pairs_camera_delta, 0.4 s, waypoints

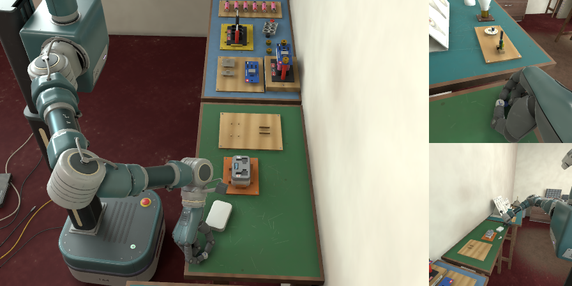R -24 292 1150, 41 82 41, -61 58 -54, 4, tips 18 33 106, 18 59 108, 7 44 69, -10 40 62, -21 40 55. Base. Camera 1049, 0 -68 -74

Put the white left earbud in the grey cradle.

position x=+0 y=-3 z=-3 grip=-4 thumb thumb_x=+0 thumb_y=+2 thumb_z=-1 index index_x=+0 index_y=-4 index_z=-1 middle middle_x=+0 middle_y=+0 middle_z=-1 ring ring_x=+0 ring_y=+1 ring_z=-1 little little_x=+0 little_y=+0 little_z=+0 | base forward=+0 left=+0 turn_left=+0.0
